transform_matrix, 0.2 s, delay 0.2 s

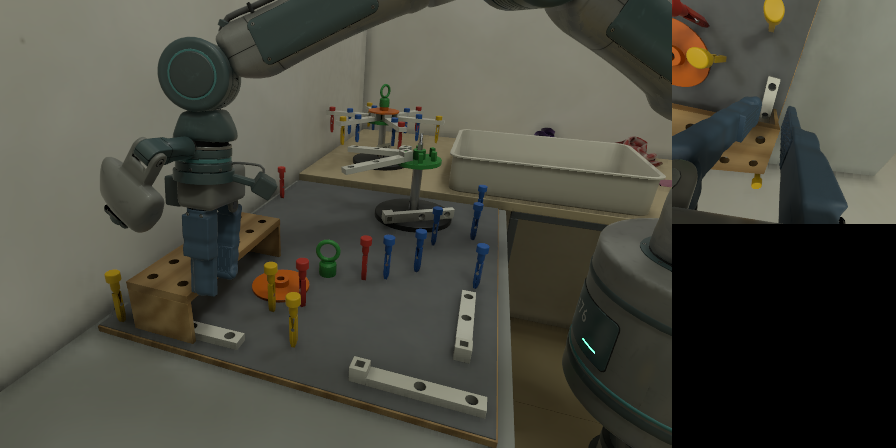R 721 219 113, 1 14 -99, 13 98 14, 29. Base. Camera 485 648 409, 15 -90 -41, -98 -18 3
matrix: -0.992 0.126 0.012 0.721 0.126 0.982 0.138 0.219 0.005 0.138 -0.990 0.113; gripper: 0.029
base: 0.000 0.000 0.000

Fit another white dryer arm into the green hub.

matrix: -0.992 0.126 0.011 0.721 0.126 0.982 0.137 0.218 0.006 0.138 -0.990 0.091
